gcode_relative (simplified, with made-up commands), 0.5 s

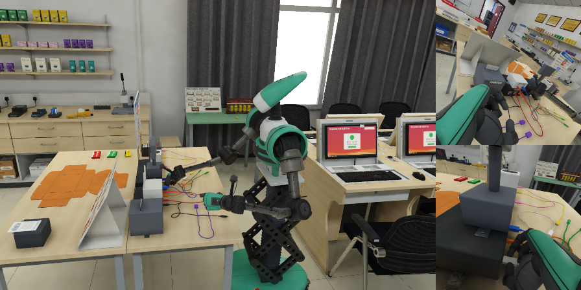R 616 -178 23, 47 -11 -88, -13 -99 6, 2, tips 13 35 105, 18 59 109, 7 46 62, -11 43 56, -22 42 51. L 393 288 218, -14 -91 -40, -99 15 1, 10, tips 17 -29 106, 17 -65 108, 7 -44 74, -10 -40 66, -21 -39 59. Base. Camera 587 1536 934, -16 -92 -35, -99 16 3

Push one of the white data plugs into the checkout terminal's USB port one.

T1 G91 G1 X-4.6 Y-0.4 Z0.4 A0.0 B0.0 C0.0 S0.0
T1 M100 (thumb) -8.0 -26.0 18.0
T1 M100 (index) -6.1 26.3 23.2
T2 G91 G1 X-0.8 Y18.0 Z-9.6 A2.9 B-0.2 C0.7 S18.3
T2 M100 (thumb) -0.2 5.7 1.1
T2 M100 (index) -0.9 -5.2 0.0
